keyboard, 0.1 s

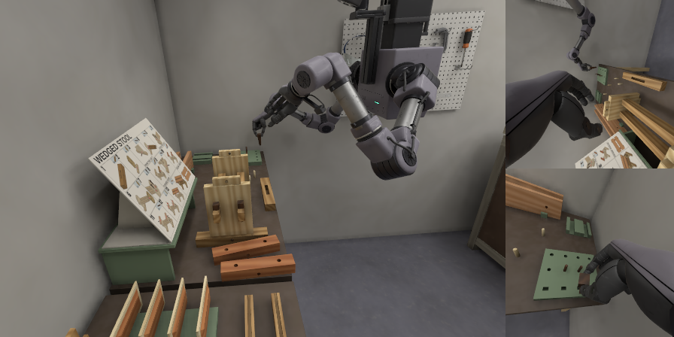R 12 459 1541, -4 98 -19, -91 4 41, 7, tips 15 30 124, 21 58 125, 5 45 63, -12 43 56, -28 41 50. L 58 211 849, -68 70 22, -31 0 -95, 46, tips 15 -16 124, 23 -77 125, 5 -77 125, -14 -78 122, -35 -78 109. Base. Camera 1416, -2 40 91, 100 5 0

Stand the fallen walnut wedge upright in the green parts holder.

R> a1 f2 w5 k1 e4 x7 L> x1
